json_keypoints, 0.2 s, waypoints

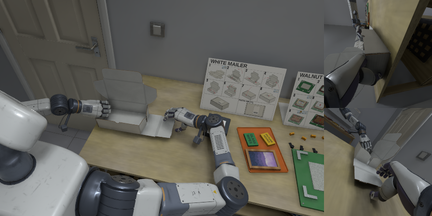R 568 -261 35, 17 52 -84, 27 79 55, 60, tips 15 9 124, 21 84 126, 4 85 125, -12 85 122, -27 87 109. L 572 81 24, 72 -13 -69, 8 99 -11, 3, tips 15 -45 122, 22 -63 125, 4 -63 125, -12 -63 121, -28 -64 109. Base. Camera -140 -375 894, 67 15 -72, 24 -97 2
{"right": {"points": [547.5, -323.4, 135.8, 557.5, -293.0, 13.3, 579.2, -229.4, 57.2], "thumb": [15.1, 9.2, 124.2], "index": [20.7, 84.3, 125.6], "middle": [4.0, 84.6, 125.0], "ring": [-12.2, 84.7, 121.8], "little": [-27.0, 86.5, 109.1]}, "left": {"points": [486.6, 97.3, 106.0, 573.4, 93.0, 22.5, 571.5, 69.8, 25.0], "thumb": [15.2, -44.6, 121.9], "index": [21.6, -63.0, 124.7], "middle": [4.1, -63.0, 125.1], "ring": [-12.4, -63.4, 120.9], "little": [-27.9, -63.9, 108.9]}, "base": [0.0, 0.0, 0.000]}

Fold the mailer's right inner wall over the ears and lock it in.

{"right": {"points": [549.6, -296.1, 134.0, 559.0, -265.9, 11.4, 580.8, -202.2, 55.1], "thumb": [15.4, 9.1, 124.1], "index": [20.7, 84.8, 125.5], "middle": [4.1, 84.7, 125.0], "ring": [-12.2, 84.9, 121.8], "little": [-27.1, 86.7, 109.0]}, "left": {"points": [487.7, 100.0, 94.5, 576.2, 94.4, 12.9, 574.5, 74.6, 14.9], "thumb": [17.2, -53.3, 118.8], "index": [21.1, -56.6, 122.6], "middle": [4.3, -60.0, 124.1], "ring": [-12.2, -62.5, 120.3], "little": [-27.3, -63.4, 108.8]}}
